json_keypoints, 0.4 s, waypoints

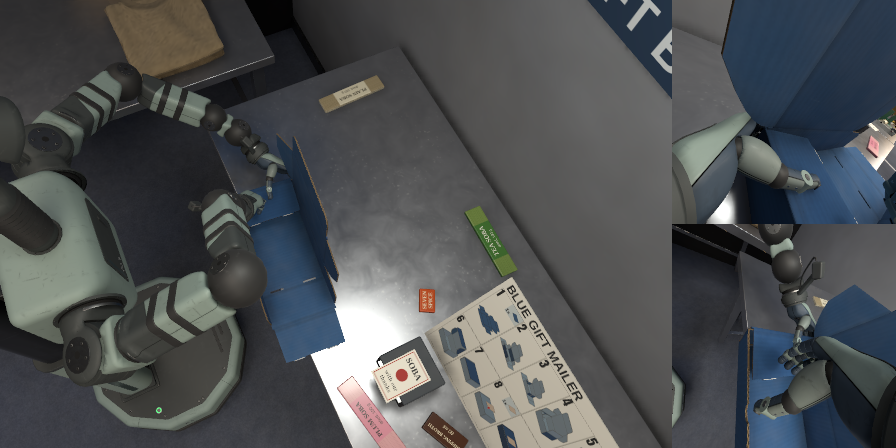R 398 30 928, -18 -8 -98, 75 64 -19, 55, tips 13 2 105, 18 68 105, 4 70 105, -10 71 102. L 519 72 871, -26 -93 -25, -95 21 23, 67, tips 19 1 105, 17 -78 105, 4 -79 105, -11 -82 102. Base. Camera 338 -501 2097, 20 33 -92, 90 -43 4
{"right": {"points": [419.6, 39.4, 1046.0, 370.0, 5.6, 935.5, 425.8, 53.4, 921.2], "thumb": [12.5, 1.9, 104.9], "index": [17.8, 68.4, 105.4], "middle": [3.6, 70.1, 105.1], "ring": [-10.2, 70.7, 102.3]}, "left": {"points": [550.7, 184.5, 901.0, 478.1, 81.5, 881.3, 560.9, 63.5, 861.7], "thumb": [19.1, 0.9, 104.9], "index": [17.2, -78.2, 105.3], "middle": [3.6, -79.4, 104.9], "ring": [-10.6, -81.7, 101.9]}, "base": [0.0, 0.0, 0.000]}

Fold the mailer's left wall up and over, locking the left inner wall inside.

{"right": {"points": [425.4, 82.4, 1048.0, 409.4, 40.9, 931.1, 429.5, 108.4, 925.7], "thumb": [12.5, 6.3, 104.5], "index": [17.8, 70.0, 105.4], "middle": [3.6, 69.5, 105.1], "ring": [-10.2, 69.9, 102.3]}, "left": {"points": [550.2, 184.7, 895.1, 478.6, 81.4, 875.2, 559.5, 63.9, 856.1], "thumb": [12.2, -0.4, 104.4], "index": [17.2, -78.0, 105.3], "middle": [3.3, -77.6, 105.0], "ring": [-10.5, -82.0, 102.0]}, "base": [-0.1, -0.4, 0.000]}
